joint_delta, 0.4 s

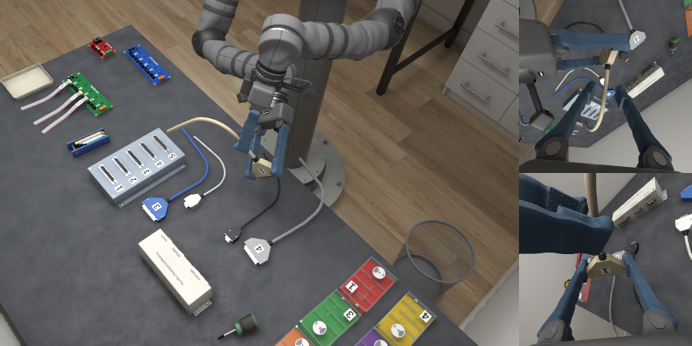R joints 27 17 -39 107 3 -77 -64, 682 -123 140, 94 -4 -34, -27 -69 -67, 68. L joints 76 -17 -48 49 80 -114 -7, 655 -174 219, 26 -20 -95, 96 -8 28, 40. Camera 1351 -134 1073, -58 0 -82, -11 99 8

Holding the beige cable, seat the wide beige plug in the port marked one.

R500500500500500499499491 L505517507578531439555500
